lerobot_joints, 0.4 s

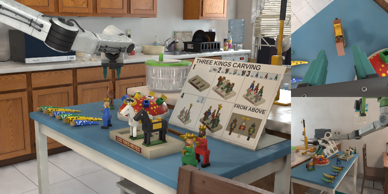R joints -30 63 -80 61 -90 58 -49, 499 632 175, -38 47 -79, 78 63 0, 48. Torso joints 587. Base. Camera 1445 -720 403, -48 85 -20, 87 49 0
{"j1.pos": -29.5, "j2.pos": 63.4, "j3.pos": -79.9, "j4.pos": 60.7, "j5.pos": -90.4, "j6.pos": 57.9, "j7.pos": -48.8, "grip.pos": 51, "t1.pos": 587.5, "forward.pos": 0.0, "left.pos": 0.0, "turn_left.pos": 0.0}

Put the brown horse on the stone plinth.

{"j1.pos": -34.3, "j2.pos": 63.9, "j3.pos": -78.5, "j4.pos": 55.3, "j5.pos": -88.5, "j6.pos": 57.8, "j7.pos": -52.1, "grip.pos": 51, "t1.pos": 587.5, "forward.pos": 0.1, "left.pos": -0.1, "turn_left.pos": 0.0}
